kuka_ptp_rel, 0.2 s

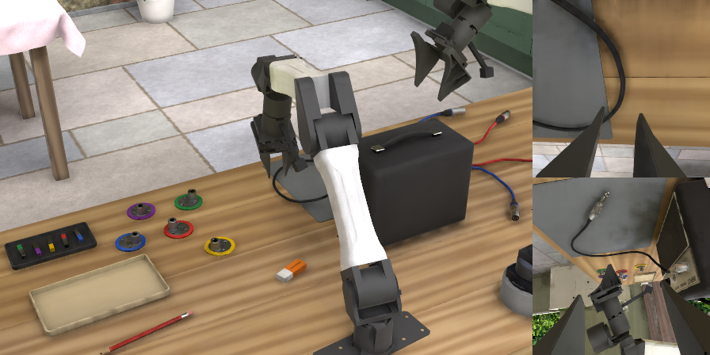R joints 7 25 64 79 42 -78, 458 -156 187, 5 75 -66, -100 3 -4, 75. L joints 14 44 59 59 89 -5, 537 185 53, 30 -9 -95, 32 95 1, 32. Camera -696 940 924, 73 -43 -52, -52 -85 -2

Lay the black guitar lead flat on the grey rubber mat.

L: PTP_REL {A1 0.04, A2 0.37, A3 -0.62, A4 0.00, A5 0.00, A6 0.00}
L: GRIP(32.3)
